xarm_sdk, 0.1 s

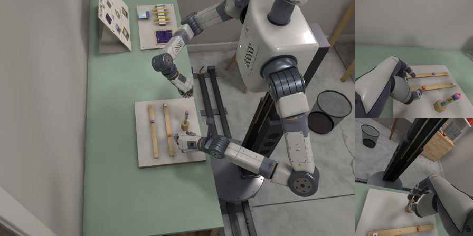R 339 -86 197, 0 0 -100, -92 40 0, 4, tips 15 36 124, 24 54 125, 5 56 125, -10 42 57, -22 41 51. L 381 132 191, 7 -74 -67, -100 -10 0, 20, tips 15 -22 124, 15 -71 126, 6 -43 74, -10 -41 66, -21 -39 59. Base. Camera 541 828 1388, -10 -55 -83, -99 14 3
right.set_servo_cartesian([338.9, -86.4, 196.5, -179.9, 0.1, -113.8])
right.set_gripper_position(36)
right.move_thumb(15.0, 35.5, 124.2)
right.move_index(24.0, 53.6, 124.9)
right.move_middle(5.4, 55.5, 124.8)
right.move_ring(-9.8, 41.8, 56.5)
right.move_little(-21.7, 41.0, 51.1)
left.set_servo_cartesian([380.7, 132.2, 191.5, 179.9, -47.8, -84.5])
left.set_gripper_position(176)
left.move_thumb(15.2, -22.2, 124.0)
left.move_index(15.0, -71.2, 125.5)
left.move_middle(5.8, -43.0, 73.8)
left.move_ring(-10.1, -40.7, 66.2)
left.move_little(-21.0, -39.4, 59.4)
base.move(0.0, 0.0, 0.0)

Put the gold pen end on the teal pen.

right.set_servo_cartesian([339.4, -62.4, 210.1, -180.2, 0.1, -105.9])
right.set_gripper_position(0)
right.move_thumb(15.9, 44.6, 121.3)
right.move_index(22.7, 48.3, 122.8)
right.move_middle(5.4, 50.6, 122.9)
right.move_ring(-9.8, 42.5, 55.8)
right.move_little(-21.3, 41.0, 51.0)
left.set_servo_cartesian([380.9, 132.4, 191.5, 179.9, -47.8, -84.4])
left.set_gripper_position(177)
left.move_thumb(15.1, -22.3, 124.0)
left.move_index(14.8, -70.7, 125.5)
left.move_middle(5.7, -43.2, 74.1)
left.move_ring(-10.1, -40.7, 65.8)
left.move_little(-20.6, -39.5, 59.4)
